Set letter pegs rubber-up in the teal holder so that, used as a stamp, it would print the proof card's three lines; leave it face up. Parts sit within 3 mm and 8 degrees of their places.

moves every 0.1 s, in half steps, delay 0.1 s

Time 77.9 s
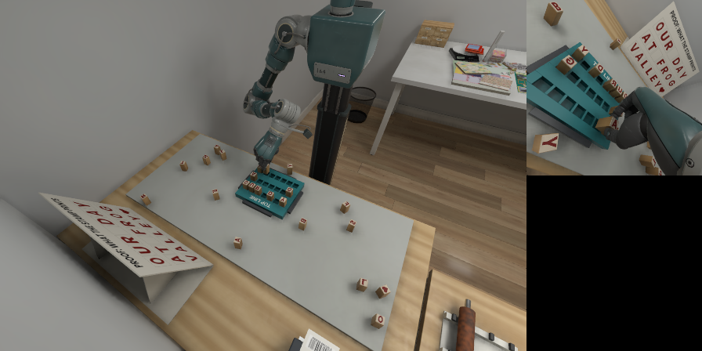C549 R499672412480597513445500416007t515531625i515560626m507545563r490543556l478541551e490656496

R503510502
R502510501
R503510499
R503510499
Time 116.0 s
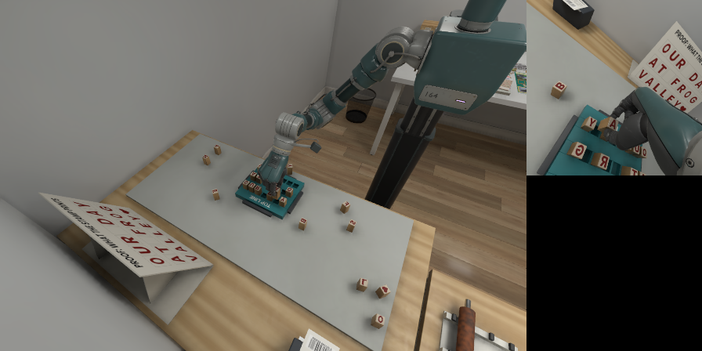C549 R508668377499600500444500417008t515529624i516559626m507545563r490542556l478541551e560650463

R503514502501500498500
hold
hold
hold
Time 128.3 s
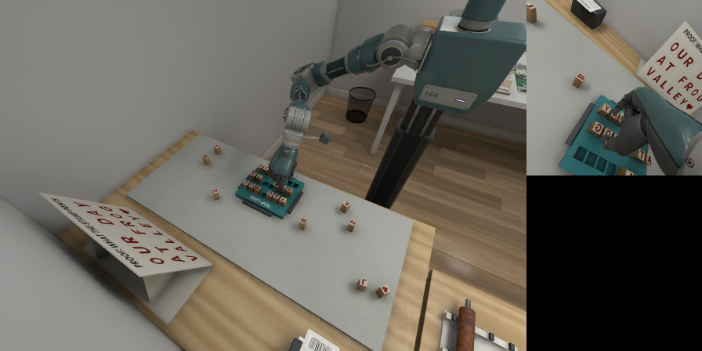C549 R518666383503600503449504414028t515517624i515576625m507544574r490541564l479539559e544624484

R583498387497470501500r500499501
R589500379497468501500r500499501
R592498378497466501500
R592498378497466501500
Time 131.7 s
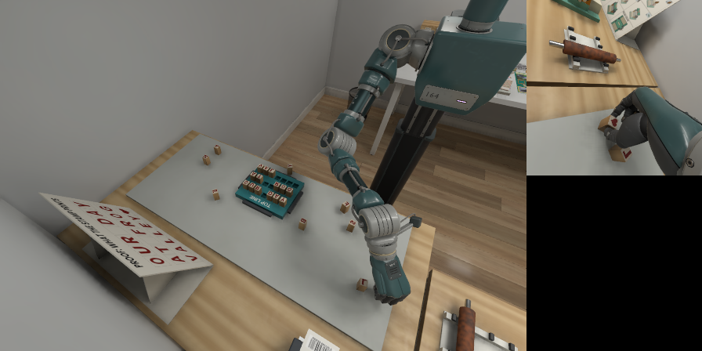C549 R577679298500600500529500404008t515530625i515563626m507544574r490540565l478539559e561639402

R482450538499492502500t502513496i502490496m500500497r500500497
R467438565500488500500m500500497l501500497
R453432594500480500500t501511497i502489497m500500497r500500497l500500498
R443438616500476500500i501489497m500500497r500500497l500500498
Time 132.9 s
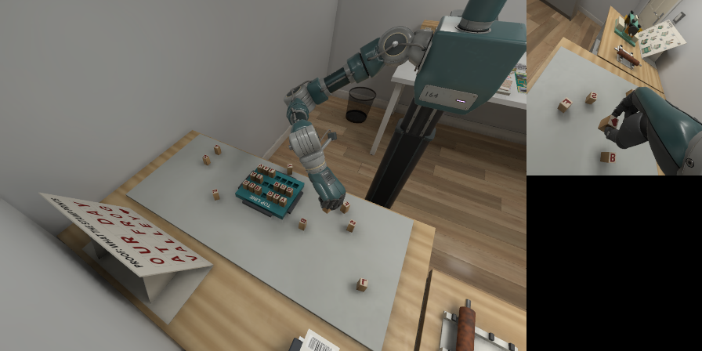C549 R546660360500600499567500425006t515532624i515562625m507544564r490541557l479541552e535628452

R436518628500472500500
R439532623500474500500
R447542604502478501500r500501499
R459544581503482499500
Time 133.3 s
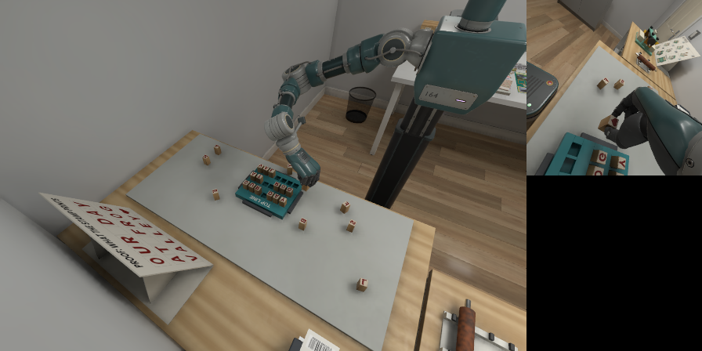C549 R533665385500600499579499439006t515532624i515562625m507545563r490542556l478542551e534617473

R476538551
R489526528502496501500
R498512511
R501504503502498501500
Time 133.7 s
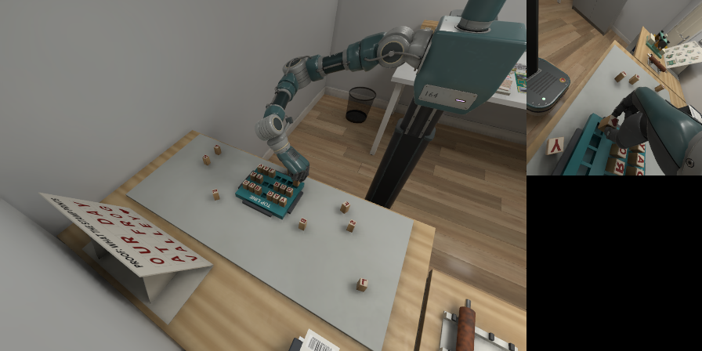C549 R528672395500600500583500444006t515532624i515562625m507545563r490543556l478542551e535613480

R502500501
hold
hold
R500502500499498497500
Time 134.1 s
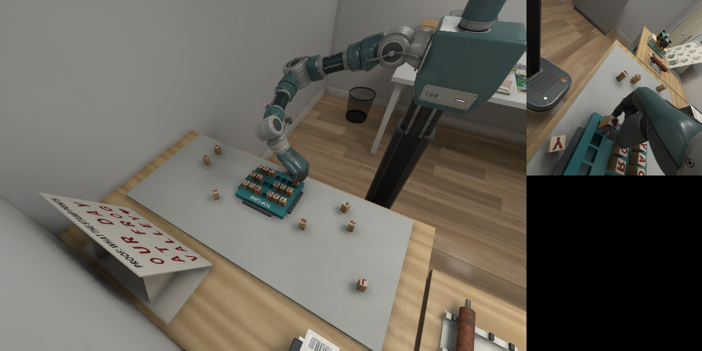C549 R528672395500600500583500445006t515532624i515562625m507545563r490543556l478542551e535614479

R498506499500496493500
R498510499499496494500
R500510500
R502510501
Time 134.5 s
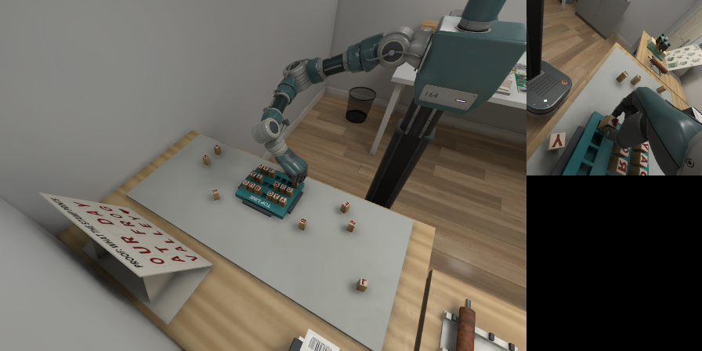C549 R527673395504600500585497447006t515532624i515562625m507545563r490543556l478542551e535616478

R504510501500500500500
R503510499
R503510499
R502510501
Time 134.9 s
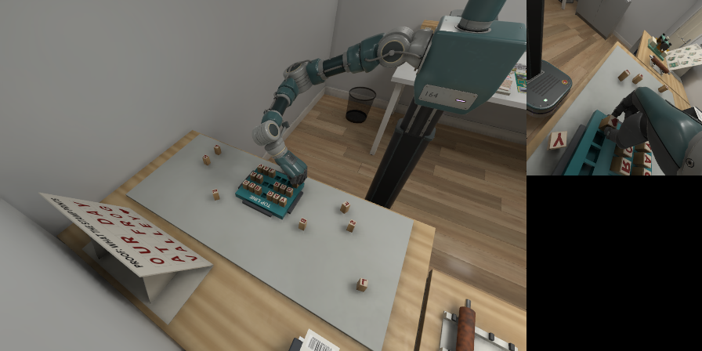C549 R527676395504600500585497447006t515532624i515562625m507545563r490543556l478542551e536617477

R502508501
hold
R503502499
hold
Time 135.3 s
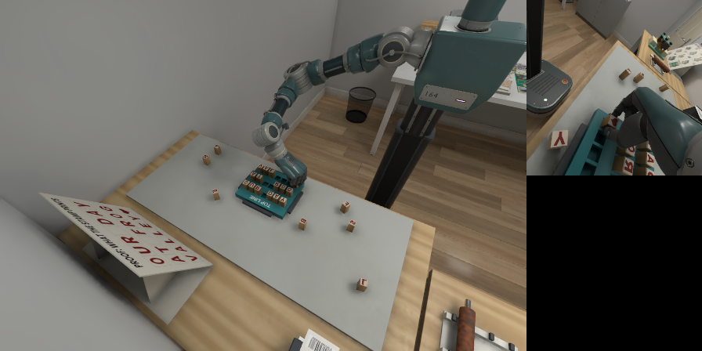C549 R527677395504600500585497447006t516532624i515562625m507545563r490543556l478542551e536618477

R503498499
hold
hold
hold
hold
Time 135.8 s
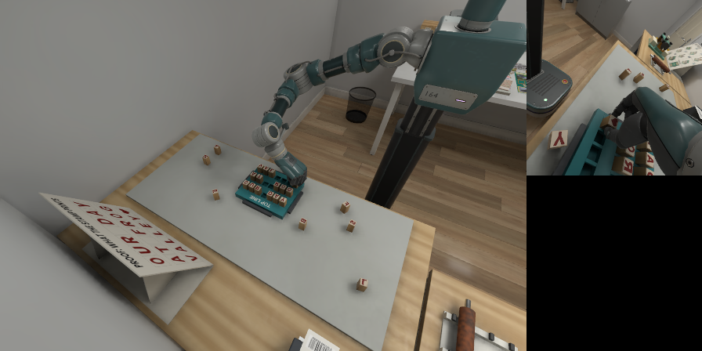C549 R527677395504600500585497447006t516532624i515562625m507545563r490543556l478542551e536618477

hold
Rt501510497i502491497
R503498502t500505499i500496499
Rt500499500i500501500
hold
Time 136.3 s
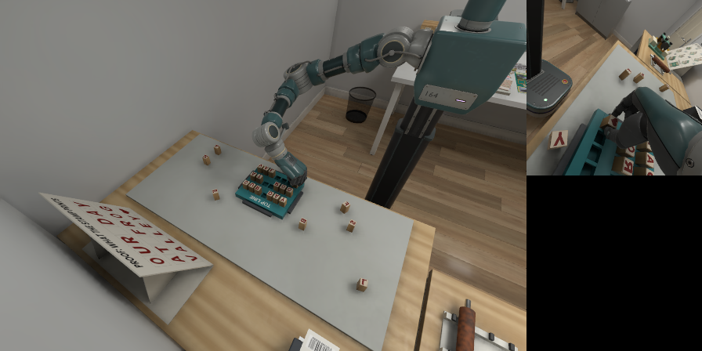C549 R527677395504600500585497447007t516532624i515563625m507545563r490543556l478542551e536618477

R503498499t500498500i500501500
R503496499t500498500i500502500
R503490499t500496500i500504500
R502480501t500490500i500510500m500499505r500500503l501498502
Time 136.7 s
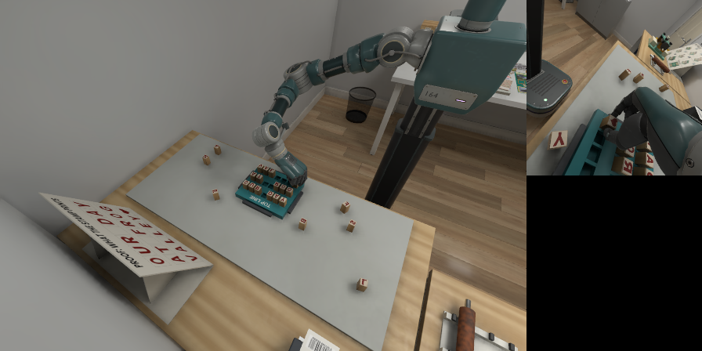C549 R527677395504600500585497447011t515529624i515565625m507545563r490543556l478542551e536618477

R502468501t500489500i500510500m500498507r500499504l500499503
R504460501m499498507r500498507l501498506
R509462497499496502500m499500506r500499504
R517470492497488501500i500501500m499500505r500500504l500500503
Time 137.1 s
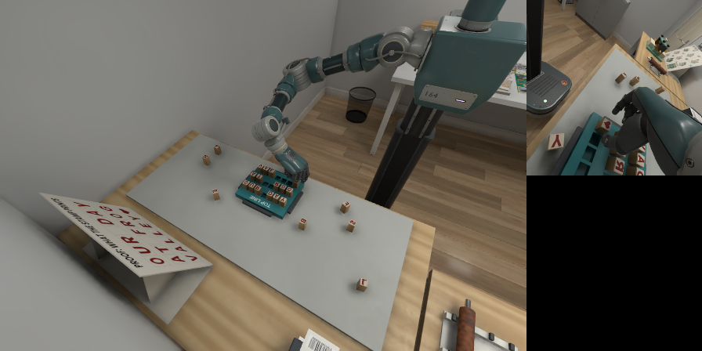C549 R527670394503600500585497447026t515518624i515575625m506543570r490541562l479540556e535615478

R540484479493470503500r500500502l500500502
R566494464490452505500r500500502l500500502
R593500449486432507500r500500502
R610500438482418505500
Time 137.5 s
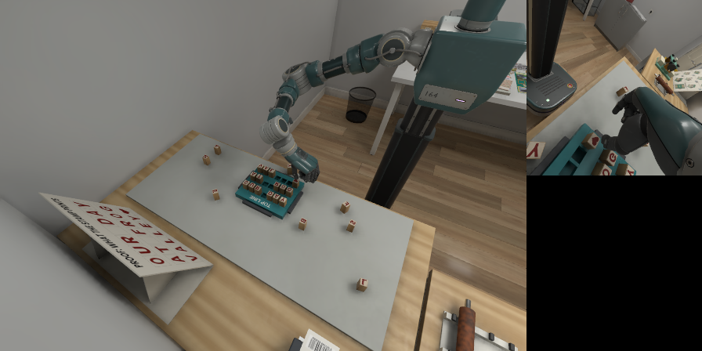C549 R536667389501600495595497470027t515517624i515576625m506543574r490541565l479539559e534618474

R619500432479410503500r500499501
R615502434478412500500
R598508442482424498500e513534403
R576512457488440497500e504512421
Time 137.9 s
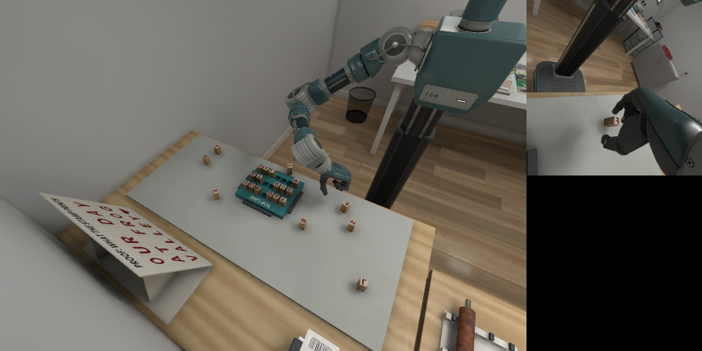C549 R560668374507598482595499532027t515517624i515576625m506543574r490540566l479539559e536630453

R548514474492464497500e500502452
R525512488496482499500
R509506497498494499500
hold
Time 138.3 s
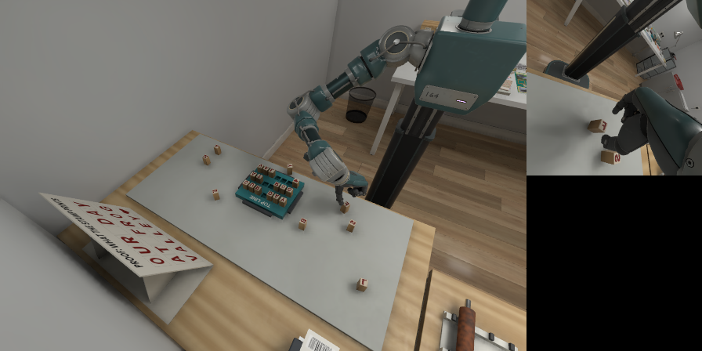C549 R568671369512597480584500554027t515517624i515576625m506543574r490540566l479539559e537632442

hold
R503512499500498500500t500503500i500498500
R503524499500496500500t500505500i500496500
R503534499500496500500t500505500i500496500
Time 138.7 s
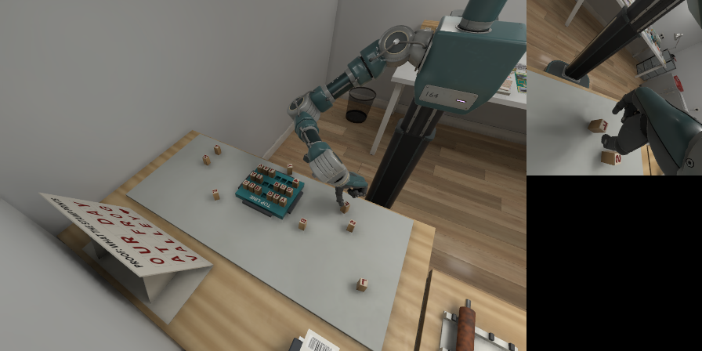C549 R568672369513597480584500555025t515519624i515575625m506543574r490540566l479539559e537632441

R502534501499496502500t500505500i500496500
R502526501t500504500i500496500
R503514499t500504500i500496500
R503504499t500504500i500496500
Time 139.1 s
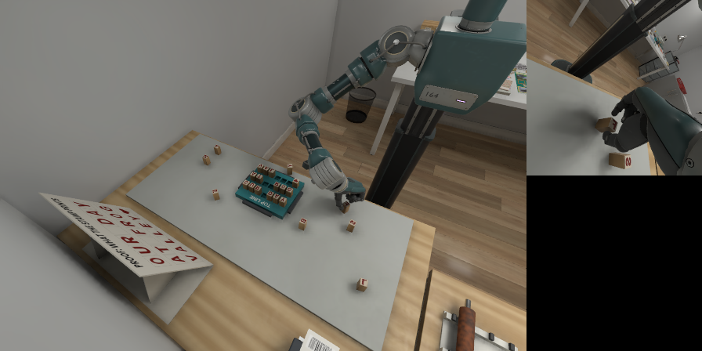C549 R568678369513597480583500556017t515524625i516570625m506543574r490540566l479539559e539634441

Rt499504500i499496500
Rt499505500i499496500
Rt500505500i500496500
Rt500505500i500495500
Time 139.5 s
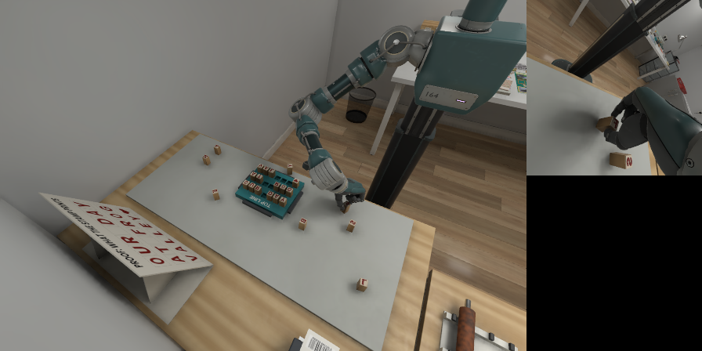C549 R568679369513597480583500556010t515530625i515566625m506543574r490540566l479539559e539634441

R502498501500502500500t500505500i500495500
R499486502500506500500t500501500i500499500
R494470506500512500500t501505498i501495498r500500499
R477448514500532500500t501509497i502491497m500500497r500500497l500500498
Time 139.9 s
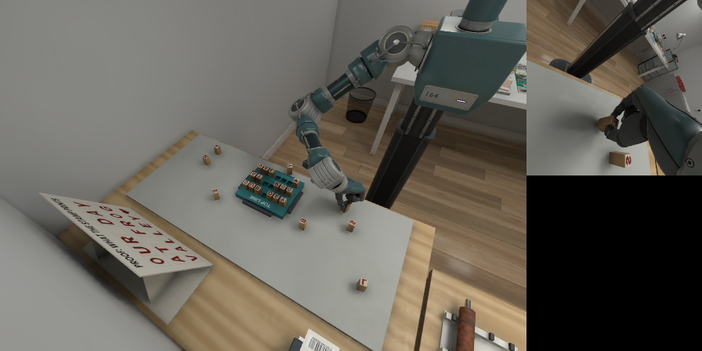C549 R568677369513597480584500554007t515532625i515564626m506543574r490540566l479539559e539634441

R458436520500554500500t501512496i501489496l501500497
R441434528500578500500i501490497m500500497r500500497
R430442533500594500500i501490497m500500497r500500497l501501498
R425462534500602500500m500500497r500500497l500500498
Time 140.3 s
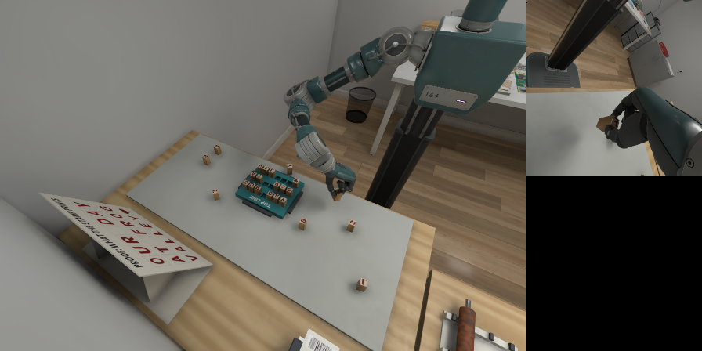C549 R557665373503597476599500513005t515533624i515563625m506543571r490540562l479539556e535627454

R422480532498604499500m500500497r500500497l500500498
R423494531498604499500m500500497r500500497l500500498
R423498531500600500500
R435500527500588500500m500500497r500501498l500501498
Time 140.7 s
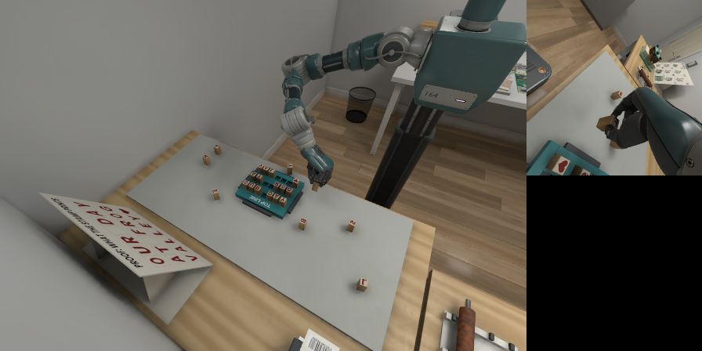C549 R540661381487597480582500443005t515533624i515563625m506544567r490540559l479540554e534612479

R445500522500574500500e497406541
R453500517499564502500m500500497r500501498l500501498e511464534
R445500519499572502500e529522536
R431500524500590500500m500501498r499501499l500501499e542562537
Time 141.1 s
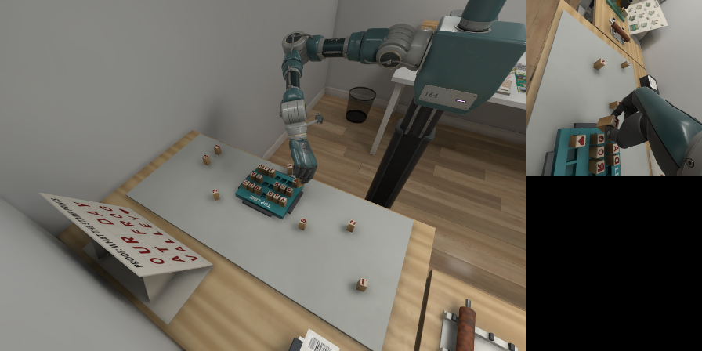C549 R528661385478597490542500409005t515533624i515563625m506544564r490541557l478541552e534595489

R420500531502602501500e542576523
R418500530502604501500
R426500526502592501500m500501500r500502499
R439502520501574503500
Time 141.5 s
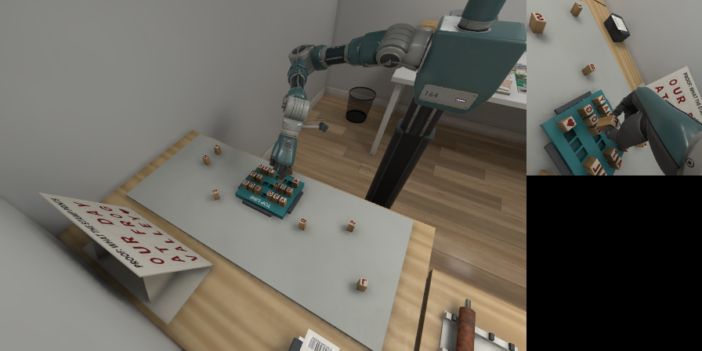C549 R511661392478597506474500403006t515533624i515563625m506545562r490542556l478542551e541608494

R460512514501552503500
R480524508502528501500
R495536504503512499500
R502542501
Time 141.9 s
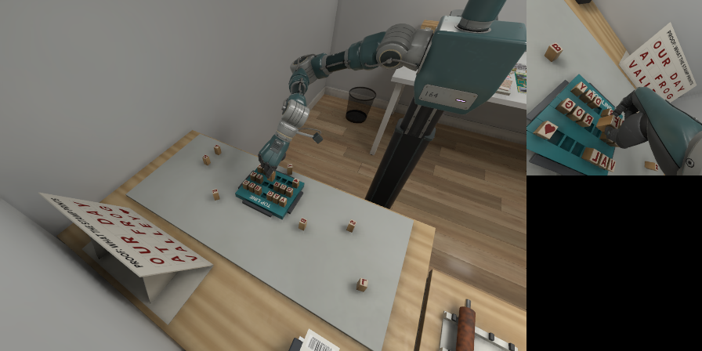C549 R504664395480597513445500416006t515533624i515563625m506545562r490543556l478542551e543616491

R504540501
R503530499
R503518499
R503508499499500502500
